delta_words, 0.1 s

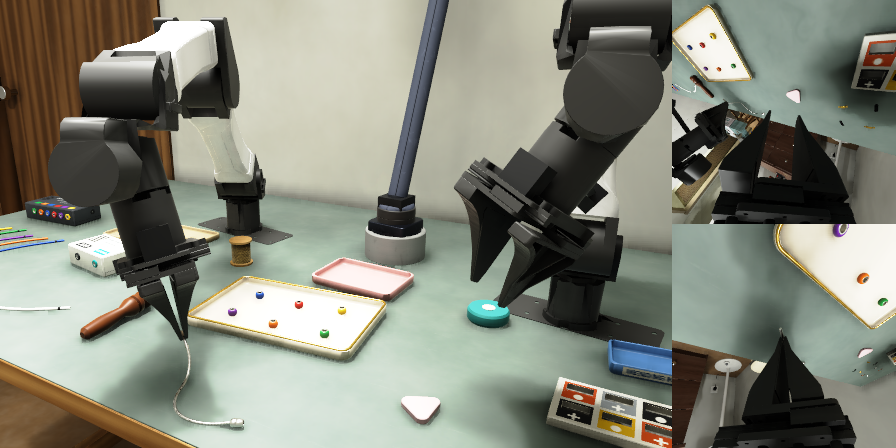R -164 276 519, 27 95 -18, 90 -18 40, 2. L 148 203 468, -54 84 2, 53 37 -76, 33. Camera 319, 0 29 96, 100 0 0

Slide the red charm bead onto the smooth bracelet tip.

R right 6 up 1 away 1 tipaway 7 cw 21 tipright 8 close 2 L left 22 up 2 away 17 tipnear 2 cw 9 tipright 3 close 9
